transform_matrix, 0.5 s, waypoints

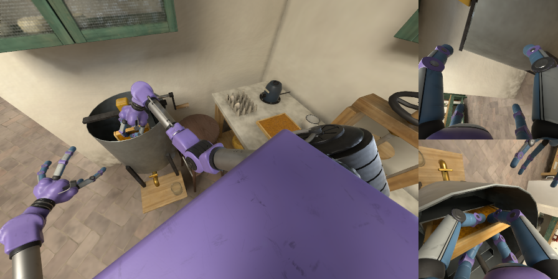R 741 2 128, 17 56 -81, 85 34 41, 22, tips 0 -22 177, 17 -7 174, -6 19 176, -20 7 175. L 708 275 103, 82 -49 -29, -56 -75 -34, 195, tips 0 110 179, 110 0 179, 0 -110 179, -110 0 179. Camera 79 -46 721, 47 -37 -80, -62 -79 0
right matrix: -0.503 0.847 0.171 0.741 0.757 0.336 0.560 0.002 0.417 0.411 -0.810 0.128; gripper: 0.022; thumb: 0.000 -0.022 0.177; index: 0.017 -0.007 0.174; middle: -0.006 0.019 0.176; ring: -0.020 0.007 0.175
left matrix: 0.052 -0.563 0.825 0.708 -0.447 -0.752 -0.485 0.275 0.893 -0.343 -0.291 0.103; gripper: 0.195; thumb: 0.000 0.110 0.179; index: 0.110 0.000 0.179; middle: 0.000 -0.110 0.179; ring: -0.110 0.000 0.179

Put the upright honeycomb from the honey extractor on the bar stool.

right matrix: -0.506 0.845 0.174 0.741 0.756 0.337 0.562 0.002 0.416 0.415 -0.809 0.208; gripper: 0.007; thumb: -0.001 0.004 0.160; index: -0.011 0.006 0.154; middle: 0.005 -0.014 0.153; ring: 0.012 -0.008 0.153
left matrix: 0.052 -0.563 0.825 0.708 -0.446 -0.752 -0.485 0.275 0.893 -0.343 -0.290 0.103
